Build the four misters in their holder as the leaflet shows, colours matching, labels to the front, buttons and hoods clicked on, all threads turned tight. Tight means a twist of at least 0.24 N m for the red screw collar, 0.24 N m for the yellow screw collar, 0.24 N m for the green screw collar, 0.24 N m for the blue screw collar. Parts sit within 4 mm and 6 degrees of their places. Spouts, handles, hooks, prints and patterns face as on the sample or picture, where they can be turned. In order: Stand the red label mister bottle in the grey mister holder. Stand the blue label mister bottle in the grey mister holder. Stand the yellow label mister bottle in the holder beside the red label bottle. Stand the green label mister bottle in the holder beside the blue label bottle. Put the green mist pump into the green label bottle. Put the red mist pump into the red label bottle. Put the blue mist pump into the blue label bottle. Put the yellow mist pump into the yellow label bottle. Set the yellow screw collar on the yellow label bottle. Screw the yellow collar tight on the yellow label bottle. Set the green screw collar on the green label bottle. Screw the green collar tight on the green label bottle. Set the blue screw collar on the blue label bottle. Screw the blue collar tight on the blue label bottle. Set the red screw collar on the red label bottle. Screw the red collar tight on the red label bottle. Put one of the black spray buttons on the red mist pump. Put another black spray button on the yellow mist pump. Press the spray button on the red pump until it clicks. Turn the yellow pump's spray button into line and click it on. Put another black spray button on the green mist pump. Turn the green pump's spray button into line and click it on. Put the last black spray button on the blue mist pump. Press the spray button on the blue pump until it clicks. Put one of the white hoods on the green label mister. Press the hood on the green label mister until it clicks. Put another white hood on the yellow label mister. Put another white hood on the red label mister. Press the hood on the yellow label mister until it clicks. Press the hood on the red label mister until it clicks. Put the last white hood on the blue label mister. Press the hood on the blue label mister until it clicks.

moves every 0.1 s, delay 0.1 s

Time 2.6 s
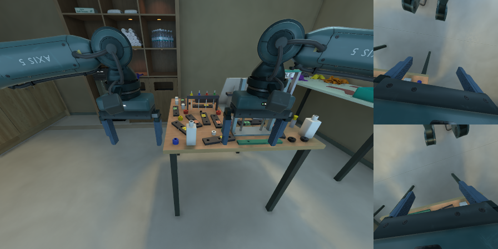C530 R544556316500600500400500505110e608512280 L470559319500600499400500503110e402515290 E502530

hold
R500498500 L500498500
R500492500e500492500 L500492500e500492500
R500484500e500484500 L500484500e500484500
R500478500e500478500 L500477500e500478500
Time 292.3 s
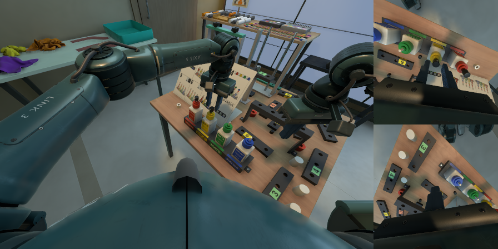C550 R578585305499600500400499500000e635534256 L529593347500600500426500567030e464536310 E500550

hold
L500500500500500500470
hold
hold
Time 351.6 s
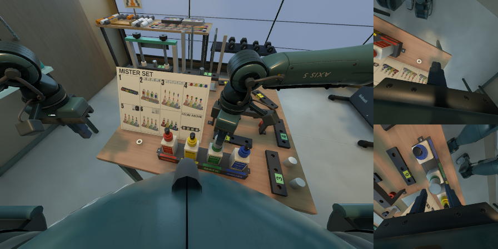C550 R532589308500600500457500410044e605527296 L428585305500600500400500500000e371536257 E500550

hold
hold
hold
hold
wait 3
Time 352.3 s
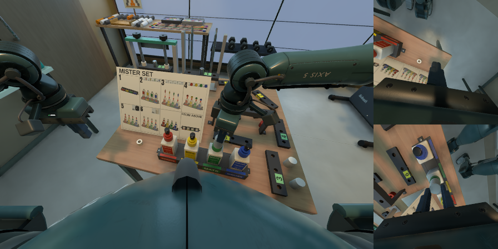C550 R532589308500600500457500410021e605527296 L428585305500600500400500500000e371536257 E500550

hold
hold
R500501500
R500503500
R500506500
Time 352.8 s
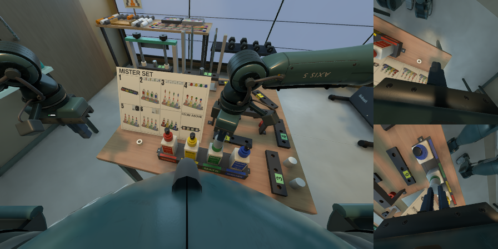C550 R532589308500600500457500410012e605527296 L428585305500600500400500500000e371536257 E500550

R500507500
R500507500e498500501
hold
hold
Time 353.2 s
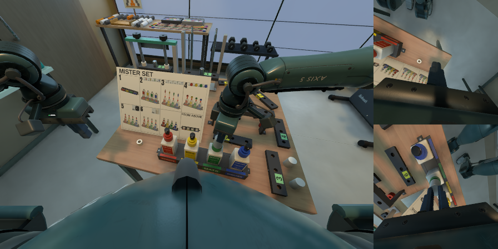C550 R532592308500600500457500410012e605528297 L428585305500600500400500500000e371537257 E500550

hold
hold
R500508500
R500512500
R500515500
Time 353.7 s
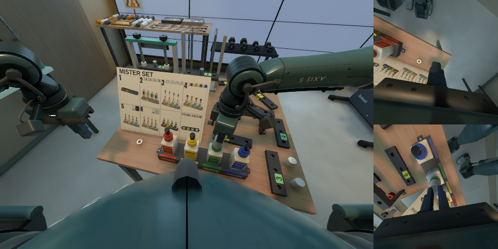C550 R531592308500600500457500410012e605527297 L428586305500600500400500500000e371537257 E500550

R500518500
R501519500
hold
hold
hold
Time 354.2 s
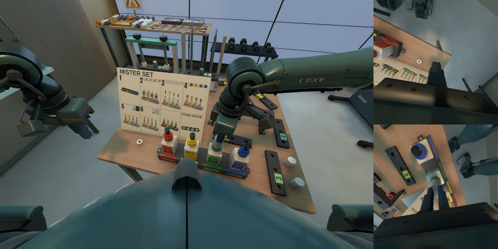C550 R532592308500600501457501410012e605528298 L428586306500600500400500500000e371537257 E500550

hold
R500504500
R501492500499501500500
R506489500500504500500
R514491498500510500500
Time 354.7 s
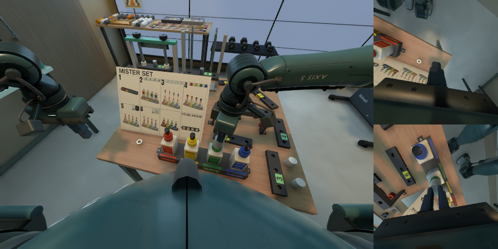C550 R532590308500600500456500410012e605527296 L428585305500600500400500500000e371536256 E500550

R527496498500518500500
R539497499500526500500e534500470
R548496498500532500500e538500461
R551495496500535500500
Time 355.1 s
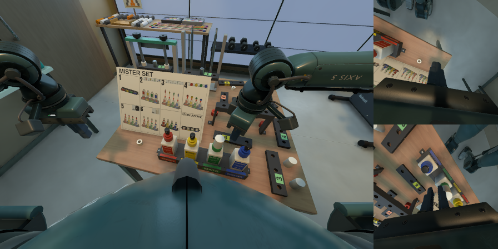C550 R544588307500600500432500427012e614527289 L428585305500600500400500500000e371536256 E500550

R553495497500537500500
R553496497500537500500
R550496498500535499500
R544497498500530499500
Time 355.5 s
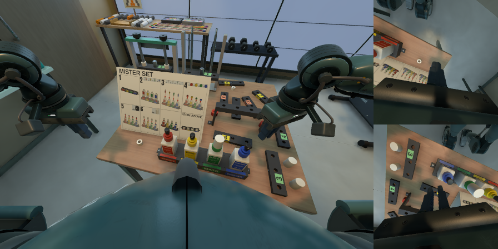C550 R566586305499600500404499472012e629530269 L428585305500600500400500500000e371536256 E500550

R532498499500522499500
R520499499500514500500
R509499500500507500500
hold
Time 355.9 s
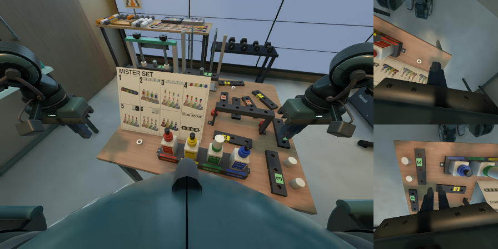C550 R578585305500600500400500501012e635534256 L428585305500600500400500500000e371536256 E500550

hold
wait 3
B499501499
B499502498
B499504496
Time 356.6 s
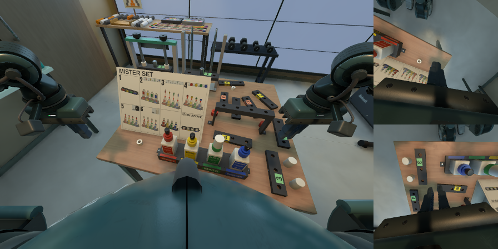C550 R578585305500600500400500501012e635534255 L428585305500600500400500500000e371536256 E500550

B498505495
B497507493
B497508492
B496510490
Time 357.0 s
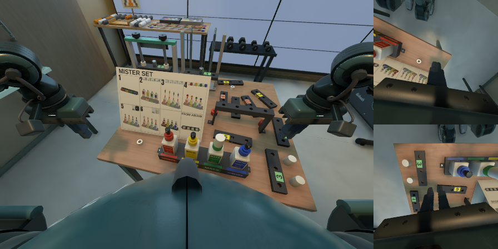C550 R578585305500600500400500501012e635534255 L428585305500600500400500500000e371536256 E500550

B496511488
B495513487
B495514486
B494515484
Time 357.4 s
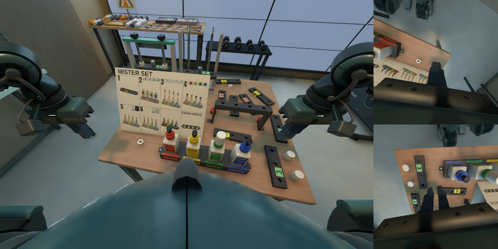C550 R578585305500600500400500501012e635534255 L428585305500600500400500500000e371536257 E500550

B493517482
B493519481
B493520480
B492521478
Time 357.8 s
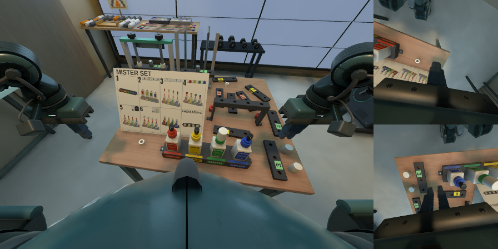C550 R578585305500600500400500501012e635534255 L428585305500600500400500500000e371536257 E500550

B491522476
R500500499 B491524475
B491526474
B490527473
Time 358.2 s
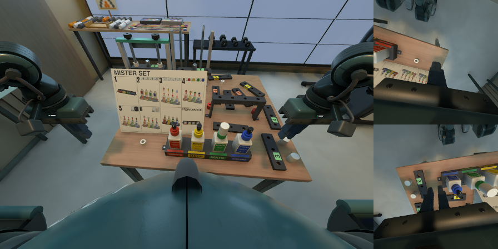C550 R578585305500600500400500501012e635534255 L428585305500600500400500500000e371536257 E500550

B490528472
B490528471
B489529470
B488531468
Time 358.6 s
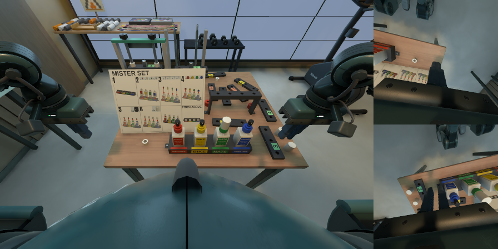C550 R578585305500600500400500501012e635534255 L428585305500600500400500500000e371536257 E500550

B488533467
B488533466
B488534465
B488535464
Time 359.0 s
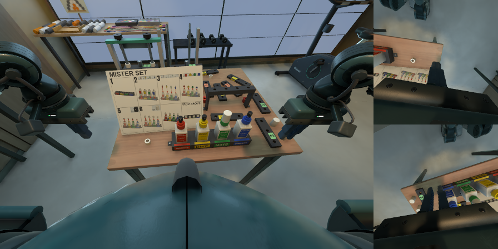C550 R578585305500600500400500501012e635534255 L428585305500600500400500500000e371536257 E500550

B487536463
B487537462
B486538461
B486539461
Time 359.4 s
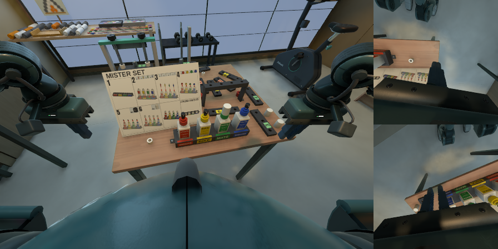C550 R578585305500600500400500501012e635534255 L428585305500600500400500500000e371536257 E500550

B486539460
B486539459
B486540459
B486541458
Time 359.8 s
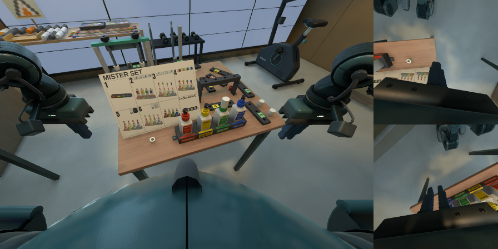C550 R578585305500600500400500501012e635534255 L428585305500600500400500500000e371536257 E500550

B485541458
B485542458
B485543457
B485542457
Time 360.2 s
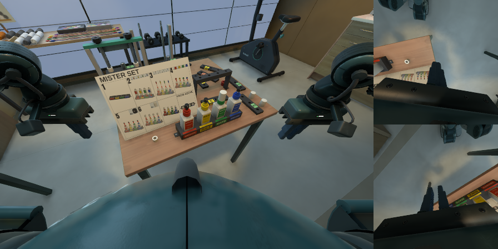C550 R578585305500600500400500501012e635534255 L428585305500600500400500500000e371536257 E500550

B485543456
B485543456
B485543456
B485543456
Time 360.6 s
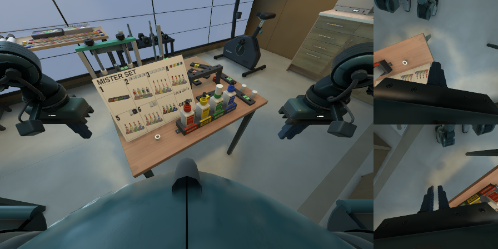C550 R578585305500600500400500501012e635534255 L428585305500600500400500500000e371536257 E500550

B485544455
B485544455
B484543456
B484543456
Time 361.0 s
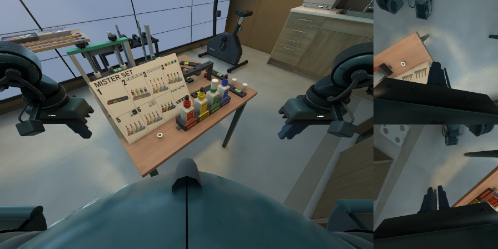C550 R578585305500600500400500501012e635534255 L428585305500600500400500500000e371536257 E500550

B485543456
B485543456
B485542457
B485542457
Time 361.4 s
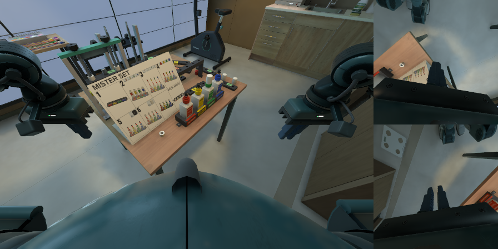C550 R578585305500600500400500501012e633534252 L428586305500600500400500500000e370536258 E500550

B486542457
B486541458
B485541459
B485540459
